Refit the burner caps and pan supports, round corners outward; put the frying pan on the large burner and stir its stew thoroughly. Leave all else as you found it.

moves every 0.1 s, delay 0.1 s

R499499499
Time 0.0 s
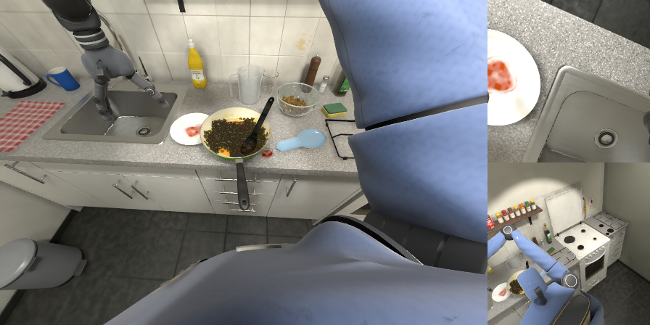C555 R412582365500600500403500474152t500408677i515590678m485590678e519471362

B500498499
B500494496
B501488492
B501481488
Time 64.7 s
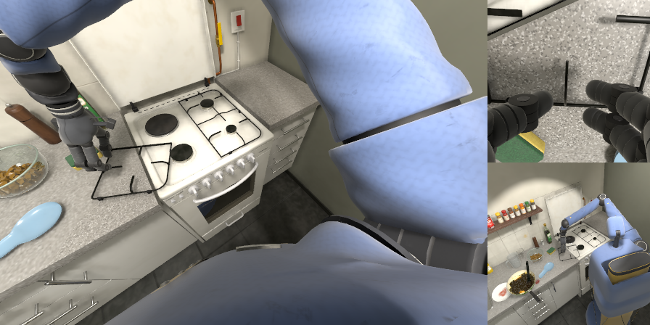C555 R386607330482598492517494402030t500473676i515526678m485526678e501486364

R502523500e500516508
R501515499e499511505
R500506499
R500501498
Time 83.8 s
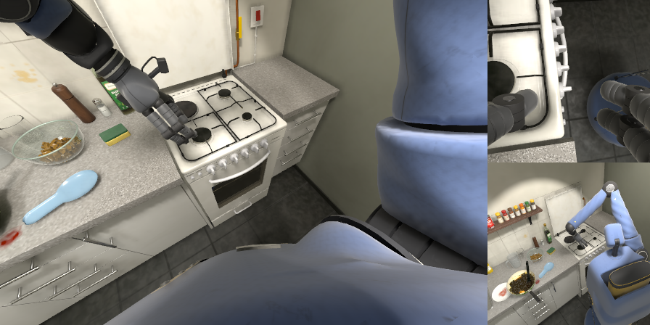C555 R458579338543590510536494407060t500458677i515541678m485541678e515439329

B450534523
B447535524
R500499499 B444537526
B444538526
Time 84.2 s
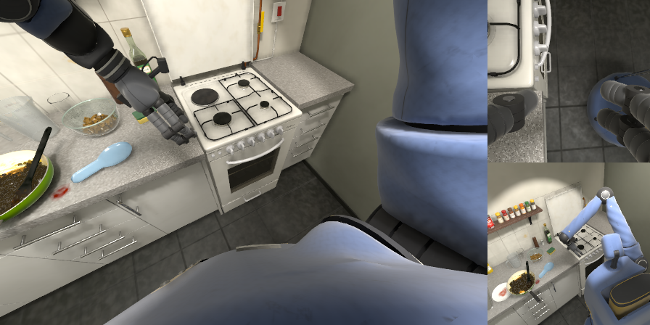C555 R459579338543590510536494407060t500458677i515541678m485541678e515439329

B443539526
B441539527
B441539527
B443539527
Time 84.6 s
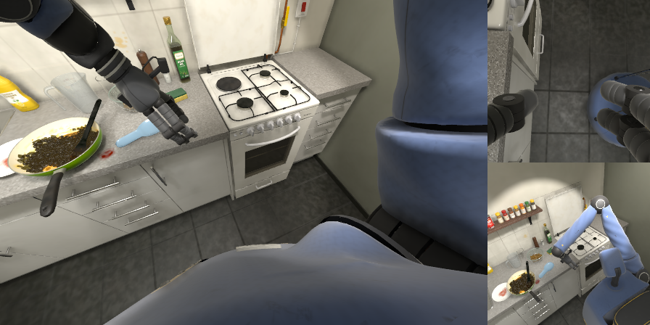C555 R459579339543590510536494407060t500458677i515541678m485541678e516439329

B443538526
B445537525
B448536524
B450534523
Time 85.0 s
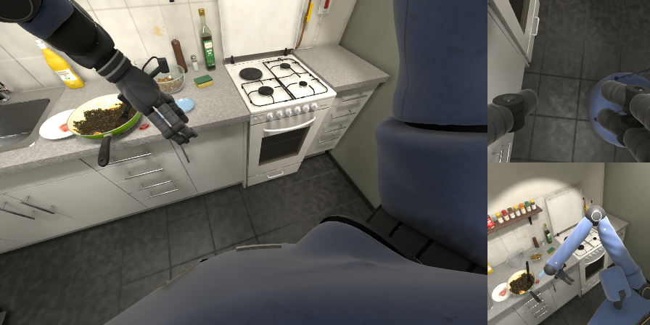C555 R459579339543590511536494407060t500458677i515541678m485541678e515439330

B453531521
B457529520
B462526518
B466523516
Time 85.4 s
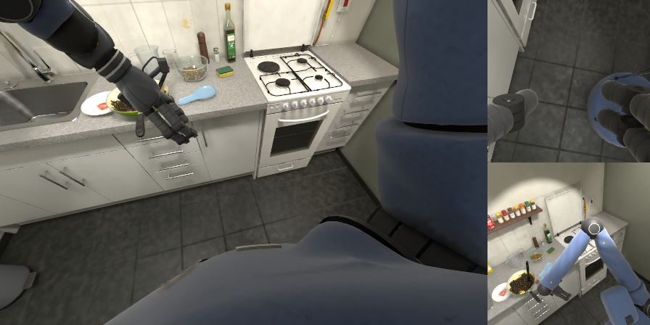C555 R459579339543590511536494407060t500458677i515541678m485541678e515439330

B471520513
B476517511
B481513509
B487509506
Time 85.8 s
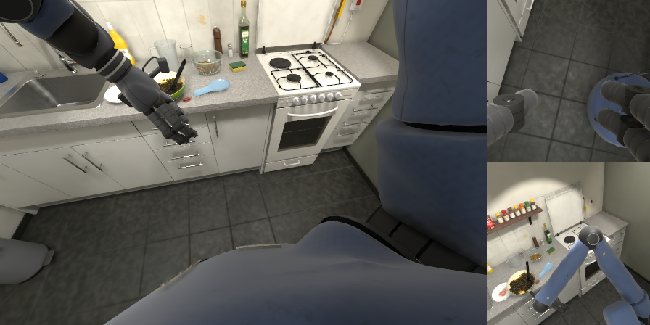C555 R459579339543590511536494407060t500458677i515541678m485541678e515439330

B493505503
hold
hold
hold
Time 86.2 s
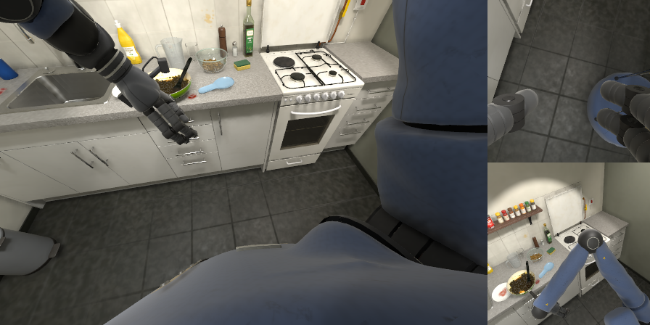C555 R459579339543590511536494407060t500458677i515541678m485541678e515439330

hold
hold
hold
hold
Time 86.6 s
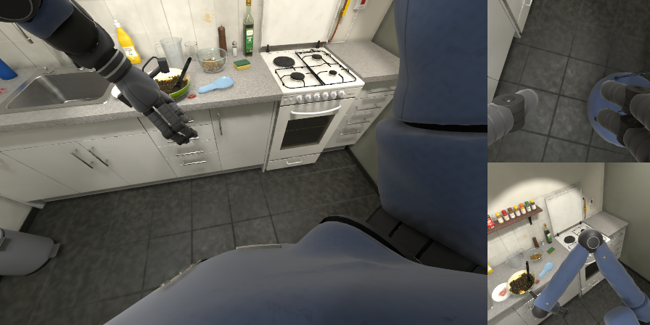C555 R459579339543590511536494407060t500458677i515541678m485541678e515439329

R494501507502495499500
R489503515504490498500
R484504519505487497500
R482504523506484497500
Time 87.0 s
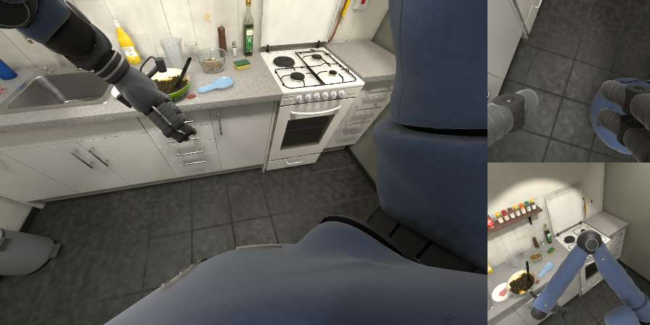C555 R456579342543589516543495410060t500458677i515541678m485541678e511439327

R482505524506483497500e474501483
R483505525506483497500e475502483
R483505525506483497500
R483505525507483497500e483509500
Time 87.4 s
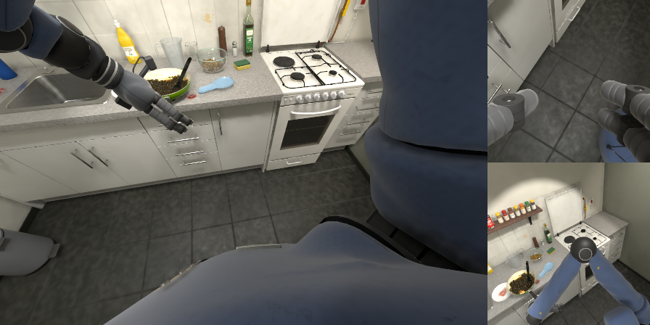C555 R449582354542585533563499423060t500458677i515541678m485541678e500440320

R483505525507483497500e488513511
R483505526507482497500e491515516
R483505525507482497500e491512510
R483505524506483497500e493512510
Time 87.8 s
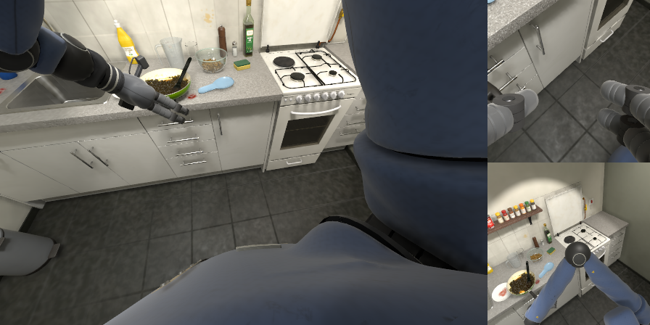C555 R441584367535579551581501442060t500458677i515541678m485541678e494445322

R484505524506483497500e494511509
R484506526507483498500e494509508
R484506525507483498500e497511513
R483505525507482497500e499512515
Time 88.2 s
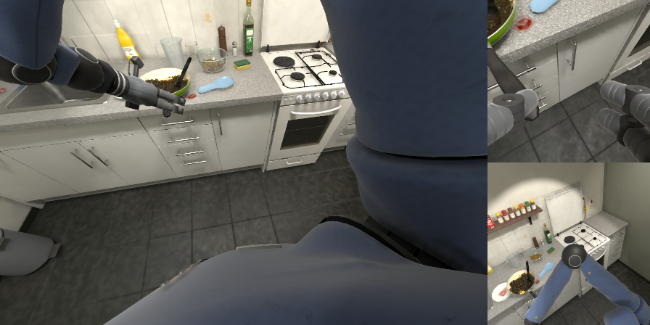C555 R434587379524572565593501464060t500458677i515541678m485541678e490449325

R484505526507482497500e502513518
R484505526506483498500
R484505526506483498500e506512518
R484505525506482497500e513519529
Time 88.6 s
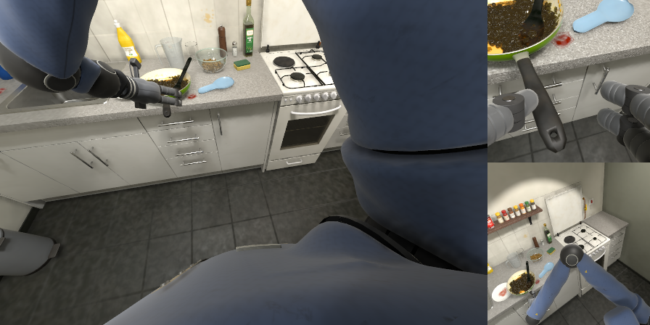C555 R426590391510565575599498489060t500458677i515541678m485541678e491454331

R484505526507482497500e515519530
R484505527507483498500e518520532
R484505526506483498500e524523536
R485505525506483498500e529525539
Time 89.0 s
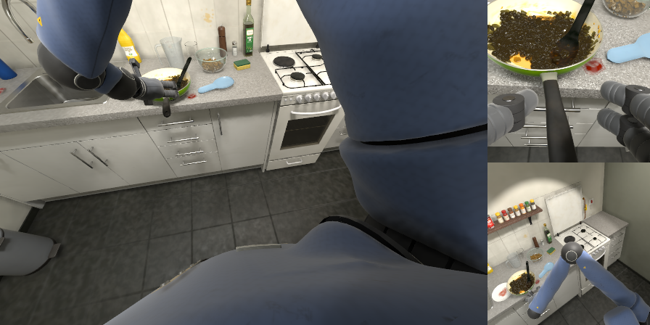C555 R419592403492558581599492515060t500458677i515541678m485541678e496461343

R488504521505485498500e530526537
R491502516504489499500e524519526
R495501508503494500500
R498499501
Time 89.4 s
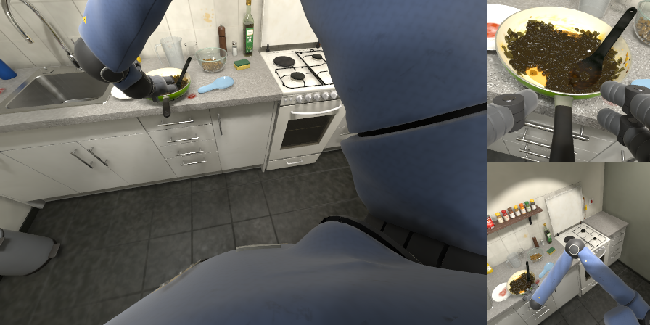C555 R413594413478553582593486534060t500458677i515541678m485541678e507470356

hold
hold
hold
hold
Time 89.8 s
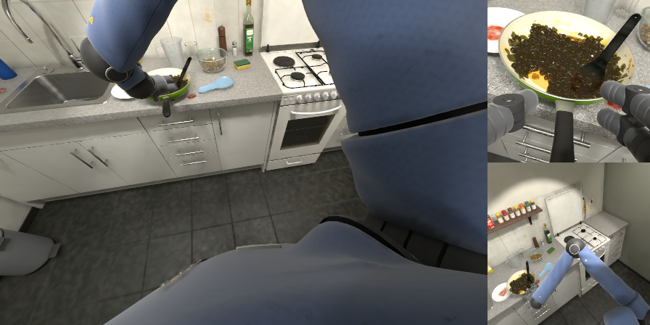C555 R412594414476552582592486536060t500458677i515541678m485541678e508470357

R499505502500499500500
R499512504
R499520506
R498525507
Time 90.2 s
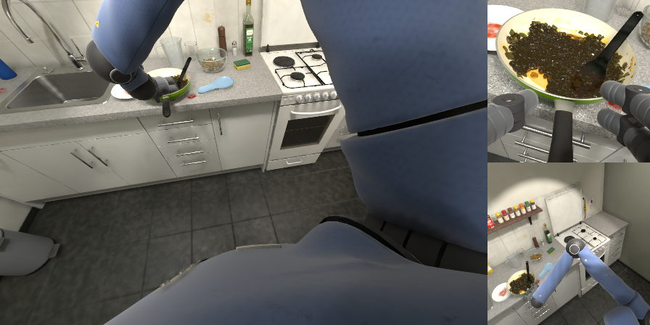C555 R412597415476552582592486536060t500458677i515541678m485541678e508472358

R498525504e501529519
R499522501e507533523
R501518500500500500500e505526517
R500513499e499515508
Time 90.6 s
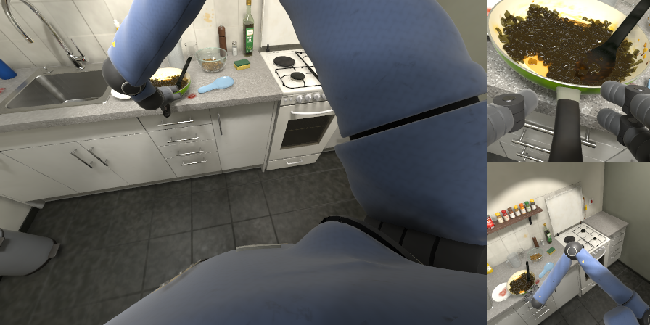C555 R412608418476553581592486537060t500458677i515541678m485541678e508484365

R499506497
hold
hold
hold
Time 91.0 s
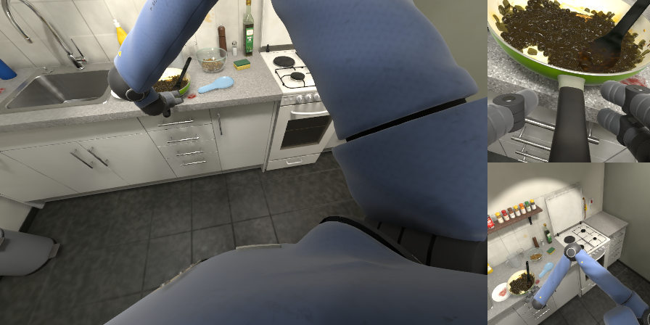C555 R412612417475553581592486537060t500458677i515541678m485541678e507487367

Rt500508500i500492500m500492500
Rt500515501i500492502m500491502
Rt500515500i500492502m500483496
Rt500515500i500491502m500483496
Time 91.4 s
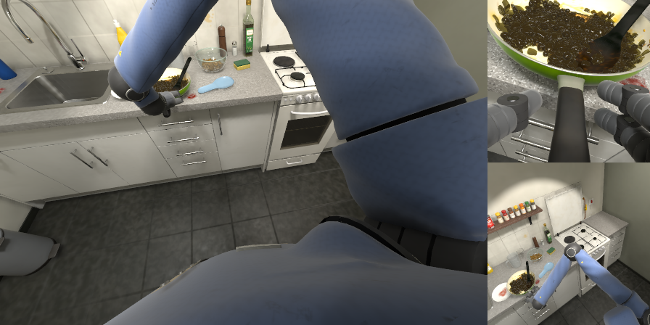C555 R412612417475553581592486537048t500465677i515536679m485536679e507487367

Ri500489500m500483495
Ri500488499m500484494
Ri500487498m500485494
Ri500488498m500486495
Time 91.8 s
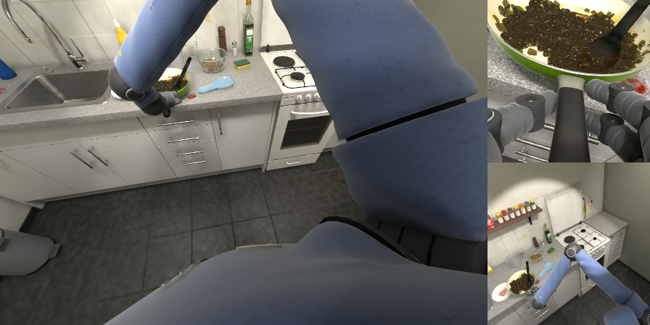C555 R412612417475553581592486537018t500479677i515524680m485516673e507487367

Ri500487497m500488496
Rt500502499i500487497m500489496
Rt500503498m500491497
Rt500505497
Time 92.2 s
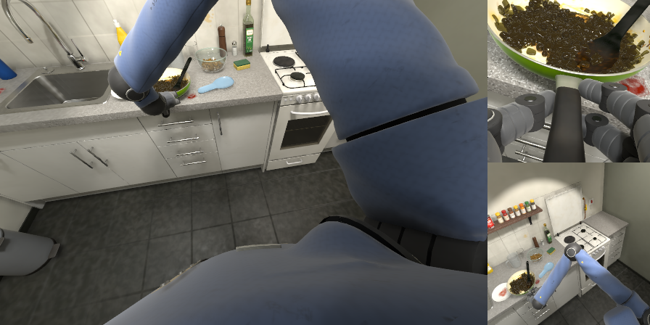C555 R412612417475553581592486537008t500478677i515518680m485500667e507487367

Rt500508497
R499499499t500510496
Rt500511496
R499497499501500501500
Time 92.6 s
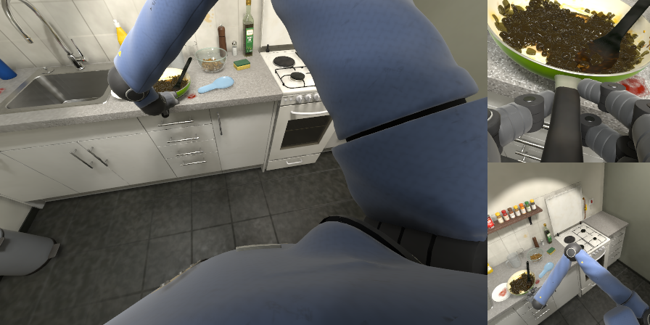C555 R412612417476553581592486536005t500478677i515518680m485494666e507487367

R499494499503500501500
R499491499505500502500t500503500
R499487498507500503500t500504500m500500499
R500481498507500502500t500506500m500499498
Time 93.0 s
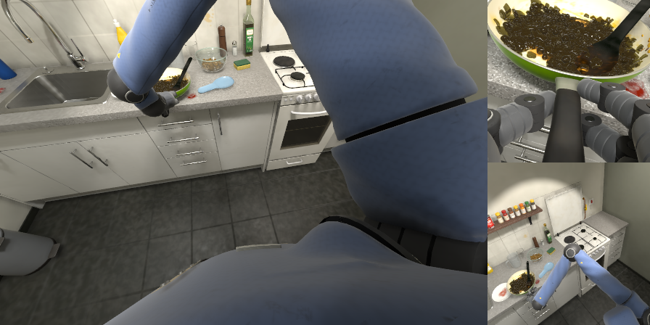C555 R412611417475550583592487536005t500478677i515517680m485495666e506487366

R500473498t500509499m500498497
R501468494t500511497m500498496
R503465485507500503500t500513495
R504469476
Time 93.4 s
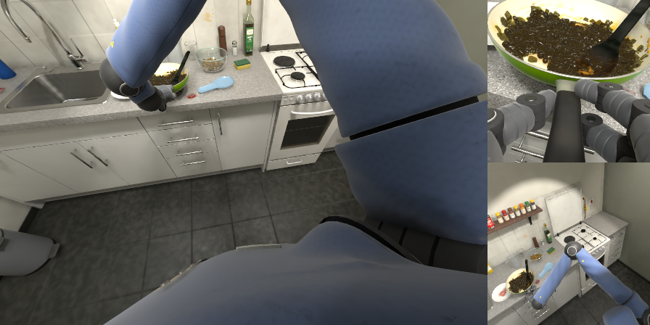C555 R412602416474549584592486536004t500479678i515515679m485496667e508481363

R505476469e484486484
R505484467e479488483
R504487471506501501500e478491484
R504490477e477491483
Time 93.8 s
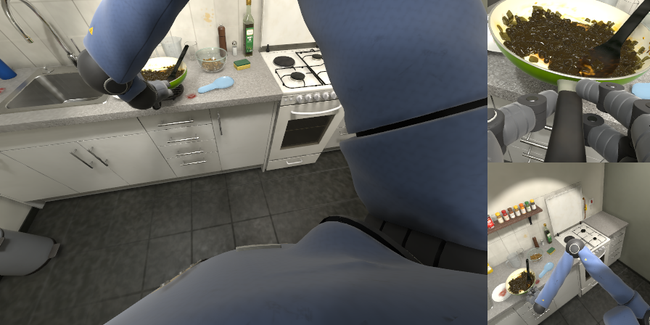C555 R414592404473547584592487537004t500480678i515516680m485497666e508473358

R503492484e477490482
R502493490e478492483
R501495495e481497488
Re484501493
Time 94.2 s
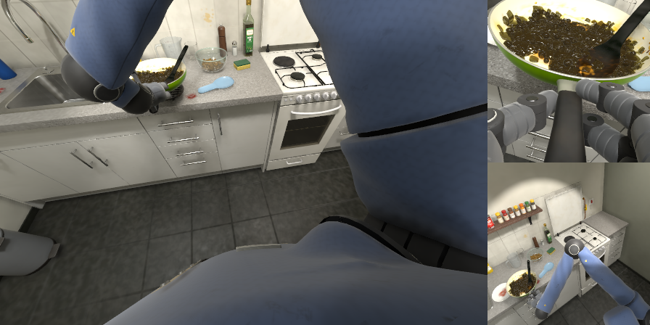C555 R416590396474548584592487536004t500480678i515516680m485497666e505467353

R500497499508501502500
R500497499509500502500
R500496499508500502500
hold
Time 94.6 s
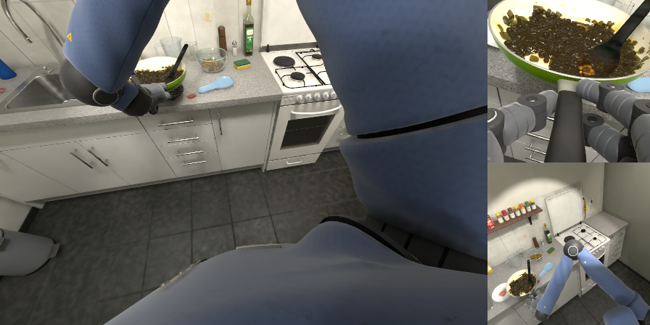C555 R416589396474546585592486536004t500480678i515516680m485497666e502467351

R501497499507501502500
hold
R500497498507500502500
R500497498507500502500
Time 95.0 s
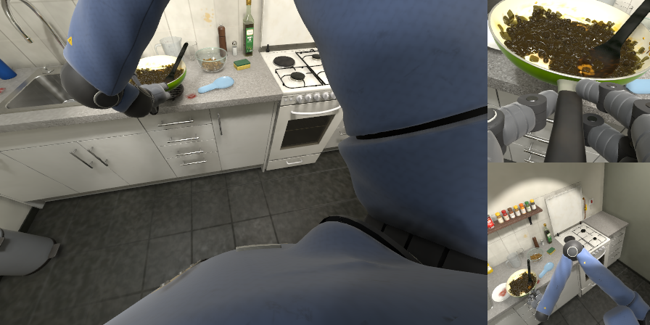C555 R416589396474545586593486535004t500480678i515516680m485497666e501467351

R500496499
hold
hold
hold
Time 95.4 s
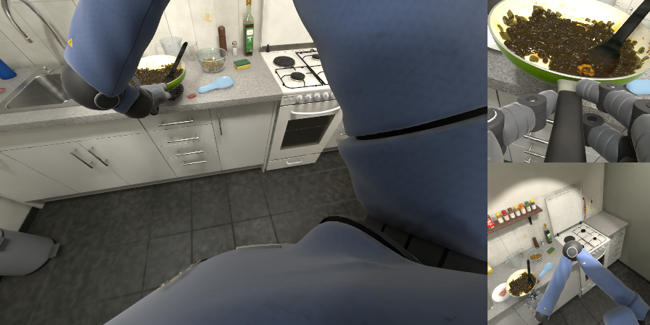C555 R416589396474544586592486535004t500480678i515516680m485497666e501467351

hold
R501496499
hold
hold
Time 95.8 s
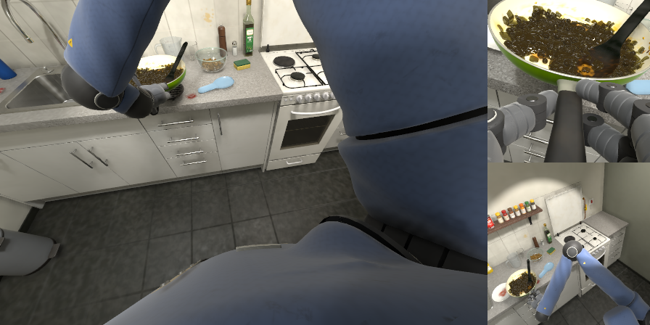C555 R416589396474544586592486535004t500480678i515516680m485497666e501467351

hold
hold
R507496501
R515497504
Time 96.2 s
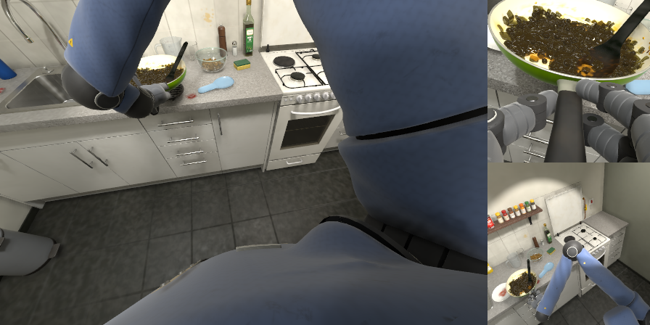C555 R416589396474544586592486535004t500480678i515516680m485497666e501467351

R524497508506501502500t500501498m500497498e516498508
R530497510506502503500m500495497e520498509
R537497513507503503500t500503497m500493497e520495509
R541496514507504502500t500506496m500493496e522493509
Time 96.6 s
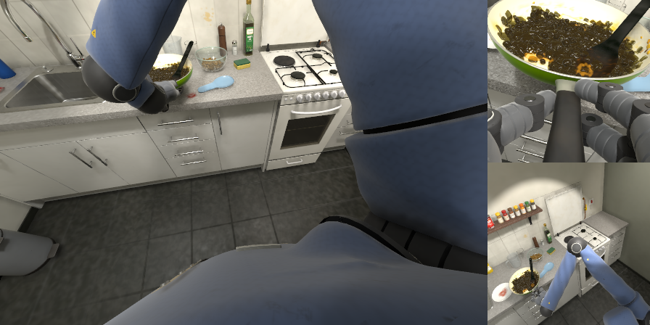C555 R426588400473545585593487536005t500477677i515514679m485495666e511466354

R544497515t500511495m500494495e525494510
R544498515507504502500t500515494m500497495e526495510
R544498515507504502500e528496510
R543497515507504502500e530497509
